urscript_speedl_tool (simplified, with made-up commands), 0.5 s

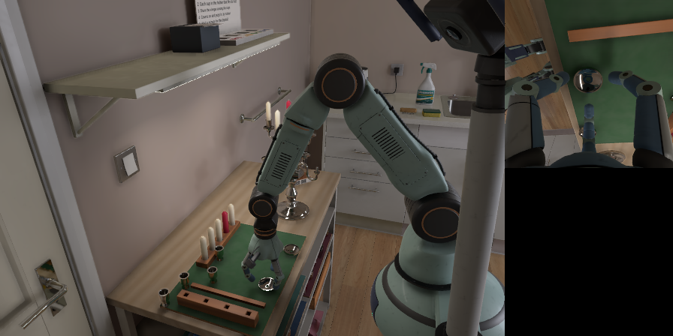R 10 728 800, 0 100 1, -53 0 85, 67, tips 0 -42 147, 36 21 147, -36 21 147. Base. Camera 775, -2 43 90, 100 4 0

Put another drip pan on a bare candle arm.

speedl(in_tool([0.001, -0.001, 0.014, 0.01, 0.00, 0.00]), a=5)
rq_move(145)
set_thumb([0.000, 0.010, 0.000])
set_index([-0.009, -0.006, 0.000])
set_middle([0.009, -0.007, 0.000])
set_base([0.000, 0.000, 0.000])
